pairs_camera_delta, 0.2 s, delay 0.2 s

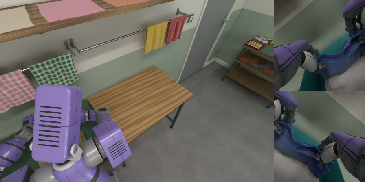R -654 175 1080, -30 34 89, -57 -81 12, 2, tips 21 41 123, 22 61 127, 5 56 125, -12 50 122. L -774 237 1022, -25 32 91, 48 86 -17, 2, tips 21 -41 124, 25 -60 126, 4 -57 125, -13 -52 122. Base. Camera 1052, 2 -66 -75

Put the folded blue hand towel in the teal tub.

R: position x=+7 y=+24 z=+11 rotation rx=-5.9 ry=+4.0 rz=-3.6 grip=-2 thumb thumb_x=-1 thumb_y=+33 thumb_z=-18 index index_x=-3 index_y=-28 index_z=-12 middle middle_x=+0 middle_y=-11 middle_z=-6 ring ring_x=+0 ring_y=+0 ring_z=+0 | L: position x=+6 y=+23 z=+10 rotation rx=-6.7 ry=+3.1 rz=-2.9 grip=-2 thumb thumb_x=+0 thumb_y=-35 thumb_z=-20 index index_x=-5 index_y=+25 index_z=-12 middle middle_x=+0 middle_y=+11 middle_z=-5 ring ring_x=+0 ring_y=+0 ring_z=+0 | base forward=+0 left=+0 turn_left=+0.0
